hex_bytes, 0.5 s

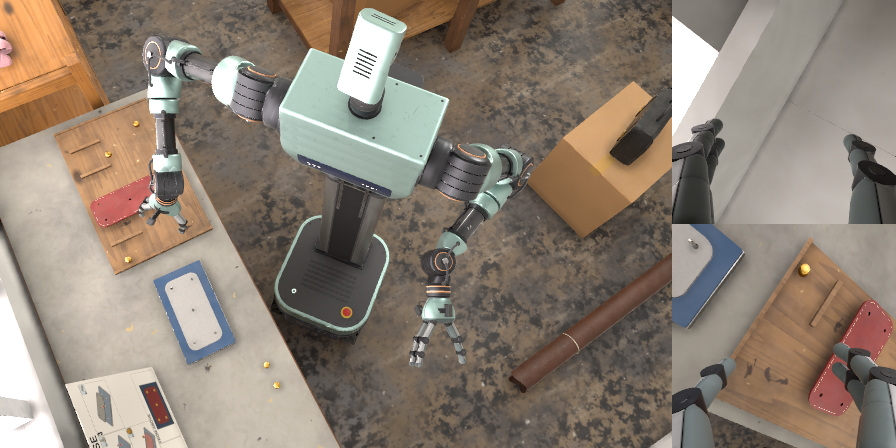R -408 1581 620, -26 96 -8, -89 -21 40, 107, tips 0 -63 146, 12 61 147, -12 61 147. L 345 1367 192, 1 23 -97, 89 45 11, 126, tips 0 75 145, 12 -74 147, -12 -74 147. Base. Camera 2539, 6 93 36, 100 -7 0

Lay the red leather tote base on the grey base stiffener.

7F47FF7F88008008002678008008008008008008008008007FB8087F180080080000080080080080080080080080080067285B61D
